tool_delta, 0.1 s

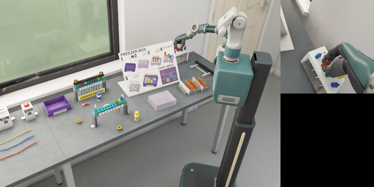R 307 1033 1940, -8 100 3, -93 -8 36, 5, tips 15 35 124, 25 54 126, 6 56 125, -10 40 62, -21 40 56. Base. Camera 1163, 0 61 80, 100 -1 0

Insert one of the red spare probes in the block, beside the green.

R500503463500500500495t501511496i498493497m500496498r500500498l500500498 B500500500
